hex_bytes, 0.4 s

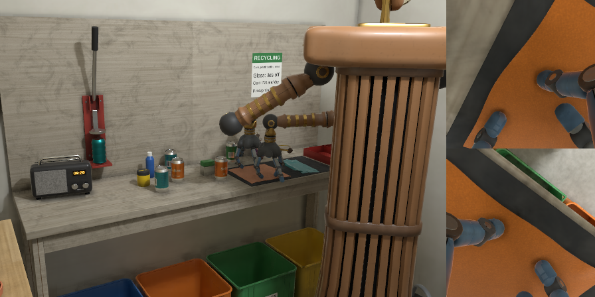R 249 720 2162, 1 100 1, -93 1 -36, 60, tips 0 -40 179, 146 0 157, 0 40 179, -146 0 158. L 154 718 2322, 1 100 1, 96 -1 28, 59, tips 0 40 179, 146 0 157, 0 -39 179, -146 0 158. Base. Camera 739, 0 26 97, 100 -1 0

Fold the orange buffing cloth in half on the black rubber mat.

7FA80281D800800800B1180080E7FD80080080080380C7FB8008008008047FA822800800800AFE8008008008008008007F17F4808800800800800800800
